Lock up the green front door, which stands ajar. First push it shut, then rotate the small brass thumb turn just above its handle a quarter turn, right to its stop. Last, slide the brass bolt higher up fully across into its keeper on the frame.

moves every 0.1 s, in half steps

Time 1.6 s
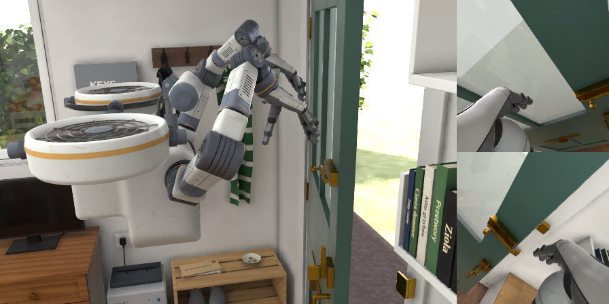C517 R537569508500600501598500518096t515488623i521606624m504606625r487607622l472604602e496561451 L542554571501600500402501482096t515512623i521394624m504394625r487393622l472396602e482539616

Rt500501500i500499500m500499500r500499500l500499500 Lt500499500i500501500m500501500r500501500l500501500
R504504499t500512501i500488501m500488500r500488500l500491505 L501504496500502498500t500489501i500512501m500512500r500512500l500509505
R509512497502504498500t500512501i500486501l500492504 L504510488501504494500t500488501i500514501r500512500l500508504
R517526495505508497500t500514501i500487500m500488500r500489500 L508518477502508488500t500486501i500513500m500512500r500511500
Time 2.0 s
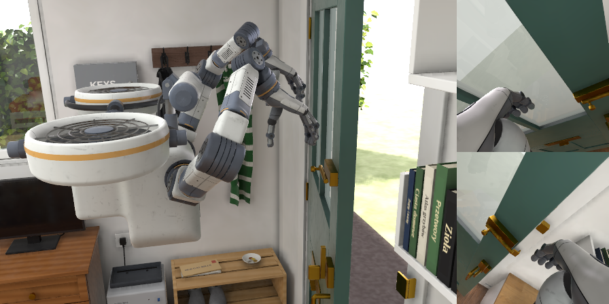C517 R538571508501600502599499516080t515499624i521592625m504595625r488595622l472595607e496562451 L543555569504600501401504484080t515501624i521408625m504405625r488405622l472405607e482539617

R526540492507510495500t500513500i500488500m500488500r500488500l501489503e511536484 L512528465501512480500t500487500i500512500m500512500r500512500l501511503
R534550489511512494500t500513500i500488500m500488500r500488500l500487502 L517538456502516474500t500488500i500512500m500512500r500512500l500513502
R538556488511514492500t500512500i500488500m500488500r500488500l500488501 L520542451505520470500t500488500i500512500m500512500r500512500l500512501
R541560486511516492500t500511500i500488500m500488500r500488500 L521544447505520468500t500489500i500512500m500512500r500512500
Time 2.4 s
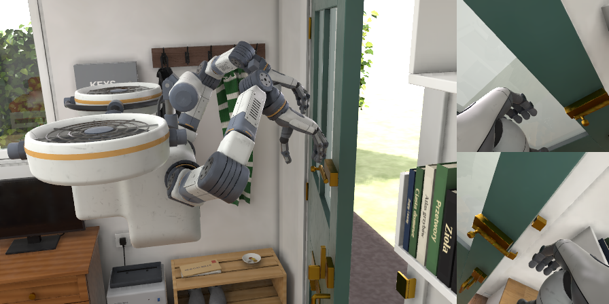C517 R546582506506599509600493506048t515515625i521577625m504580625r488580622l473579610e497571446 L547563559524597502403524498049t515485625i521423625m504420625r488420622l473421610e483540619

R541560486511516492500t500509500i500495500m500489500r500489500l500492499 L519546446503520470500t500490500i500505500m500511500r500511500l500508499
R541562486511518492500t500502500i500495500m500495500r500495500l500498499 L519548446503522470500t500497500i500505500m500505500r500505500l500502499e507500497
R540562488511516492500t500503500m500496500r500497500l500497500 L521546447503522468500t500497500m500503500r500504500l500503500
R540562488512516490500t500503499m500499499r500498500l500498500 L521546447503520468500i500502500r500502500l500502500
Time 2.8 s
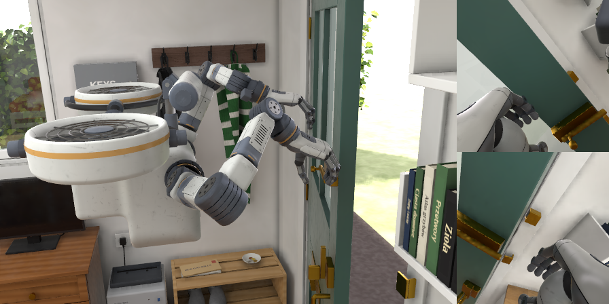C517 R555595504514598517599487493035t515521625i521570625m504571625r488572622l473575609e496580442 L552573547546589498412546514035t515479625i521429625m504428625r488428622l473425609e485541618

R541562486512516490500t501513498i500493499m500496499 L521548447503520470500t501488498i500506499m500505499
R541562486511516492500t500504500i500497500m500498500 L524542453503520472500t500495499i500503499m500502499
R540562488511516492500t501509498i500496499m500497500 L527534460502516476500t500501500i500499500m500499500
R540562488511518492500t499494501i500504501m500501501 L533524471503512482500m500498501
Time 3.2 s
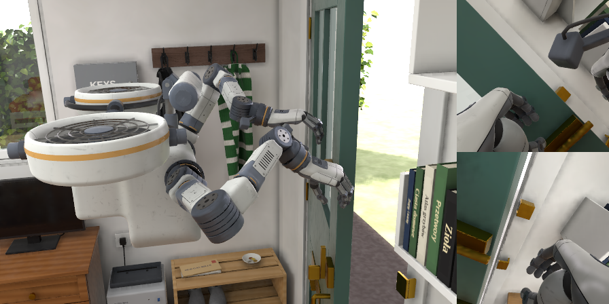C517 R564609501522595523596482480022t516531623i521566625m504568625r488571622l473573609e494588440 L558581537562579493425561526029t515474624i521431625m504430625r488429622l473427609e491542613

R540560488511518492500i500504500 L537512482502508486500
R538558490512516490500m500502500 L544502491502506490500e520512491
R535556496514516490500i500501500 L551498496503506492500e517512493
R530552503514518490500 L559496498504506490500e523516496
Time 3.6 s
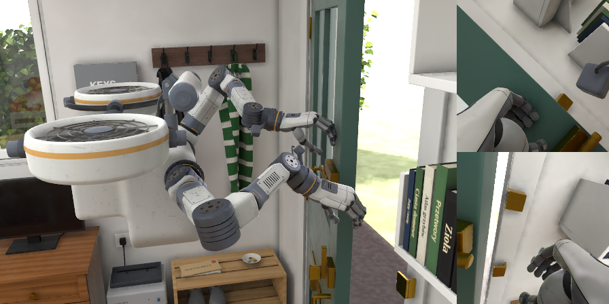C517 R572621500532590529592479466032t515523624i521570625m504570625r488571622l473573609e493592439 L567582535567574491431566531029t515476624i521430625m504434624r488432621l473427609e496545611

R529548509512520490500 L571496500504506487500e529522495
R528546515512520490500 L581496499507508485500m500494501r500496500e531526495
R525544520514520490500 L585498502507510483500m500494501e533532495
R521538522516520490500e539488521 L578500505507510481500m499495501r500496501e533534497
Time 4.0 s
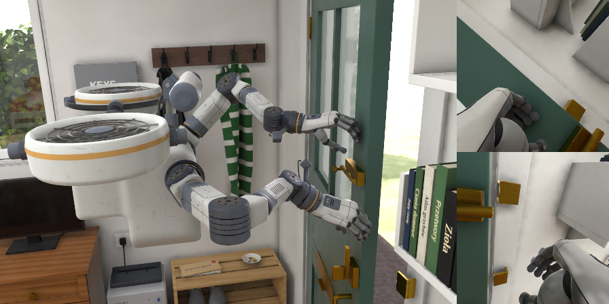C517 R578631504542585532584477451032t515523624i521570625m504570625r488571622l473573609e499591442 L585581534575566490442572538032t515476624i521430625m504429625r488429621l473427609e502551609

R519538521516520488500e544486526 L572502506509510481500m500499500
R519538521514520488500e550494531 L572502506509508481500m500501500r499500500
R519540521514520490500 L574504508509508481500r500501500
R519538521514518490500 L570504507507508481500
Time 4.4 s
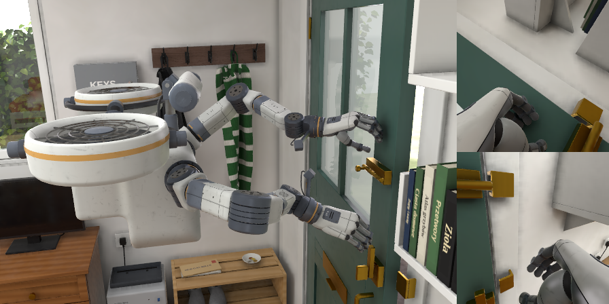C517 R582639508553578534574477437032t515523624i521570625m504570625r488571622l473573609e510590448 L600581536582556490454576547032t515476624i521430625m504429625r487428622l473427609e510559608

R516536523513516492500e552486543 L560504508507508483500
R514532523513514492500e558448564 L549502508506506487500
R519530517512516490500e562438581 L545502509506504489500
R522532516512520488500e556472576 L543502509504504488500
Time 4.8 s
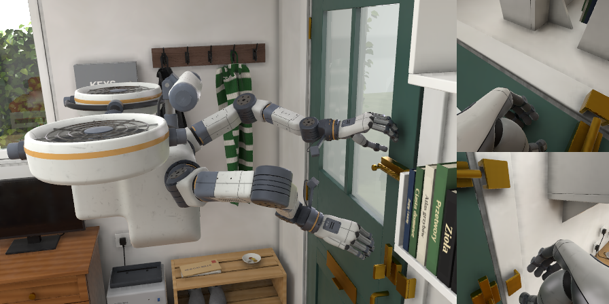C517 R586646513562571534564478426032t515523624i521570625m504570625r488571622l473573609e522582460 L611582537587548489464577552032t515476624i521430625m504429625r488429622l473427609e515567607

R521538520514520488500e550510565 L537500506504504490500
R518542523516520490500e543534558 L530500505503502492500
R518540525516520490500e536542551 L520500503
R518540525516520490500e530546550 L515502505500502498500
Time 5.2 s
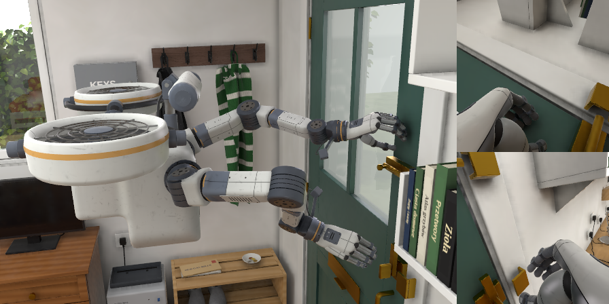C517 R591655517572562531550483415032t515523624i521570625m504570625r488571622l473573609e532588473 L617582538589544488468578554032t515476624i521430625m504429625r488431621l473427609e518573605

R520542524514518490500 L517502505500500498500
R522544524514518490500 Lr499497501
R524542524516518490500 L515504507r498495502
R524542524515518492500 Lr498494502
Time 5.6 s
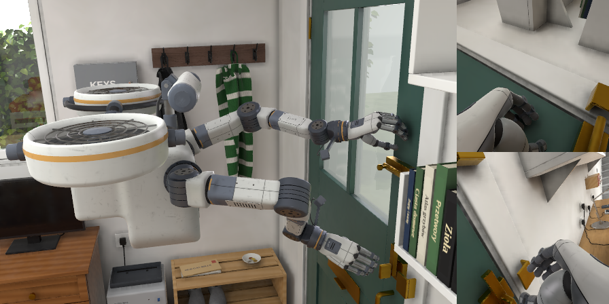C517 R595663522581552526537490407032t515523624i521570625m504570625r488571622l473573609e537598484 L617581537589543488470578555032t515476624i521430625m504429625r488434620l473427609e518574604

R522542526513520492500 Lr498493503
R522542524514520490500 Lr498492503
R521540522513516492500 Lr498491503
R519536519511514494500 Lr498490503
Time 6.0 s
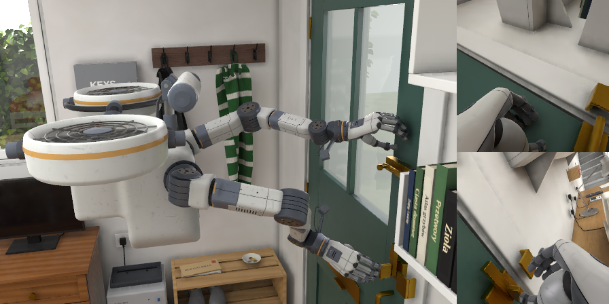C517 R600672527587545519523497403032t515523624i521570625m504570625r488571622l473573609e538609494 L617581537590543488470578555032t515476624i521430625m504429625r488434620l473427609e518575604

R515524517509510495500 Lr499489503
R511516510505506497500 Lr499488504
R505510505502504498500 Lr498487504
Lr498486504
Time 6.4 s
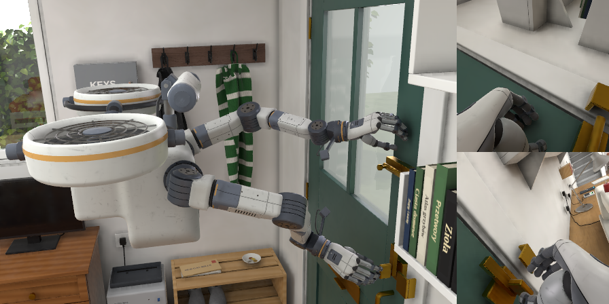C517 R601674529589542516518500402032t515523624i521570625m504570625r488571622l473573609e537614499 L617582537590543488470578555032t515476624i521430625m504429625r488433620l473427609e518575604

L515504509r498486504
Lr498485504
Lr498484504
hold
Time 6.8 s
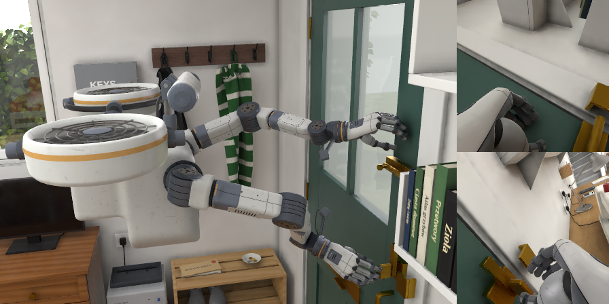C517 R601674528589542516518500402032t515523624i521570625m504570625r488571622l473573609e537614499 L617582538590543488470578555032t515476624i521430625m504429625r488432621l473427609e518575604

R508504499 Lr498483504
R510506500 L517504509500500502500
Lr497482503
R506506501 Lr497481503
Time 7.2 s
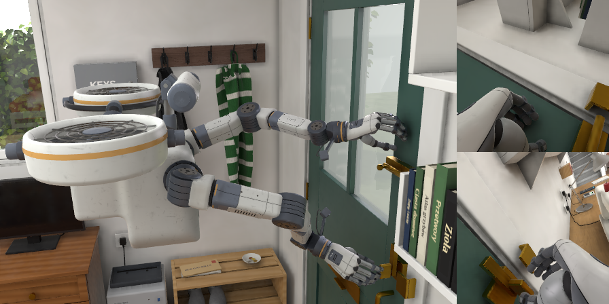C517 R601674528589542516518500402032t515523624i521570625m504570625r488571622l473573609e537614499 L617582538590543488470578555032t515476624i521430625m504429625r488432621l473427609e518575605

L517502507
Lr497481503
R506504499t500506500i500495500m500496500r500495500l500496500 Lr497480503
R512508502m500495500l500495500 L515502507
